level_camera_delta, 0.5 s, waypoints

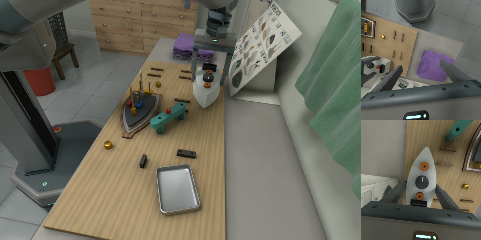R 124 375 627, 0 100 0, -99 0 17, 95. L 18 186 908, 0 100 0, -28 0 96, 128. Base. Camera 448, 4 68 73, 100 -6 0

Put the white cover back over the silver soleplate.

R359358431500500500490 L499499500500500500500 B500500500
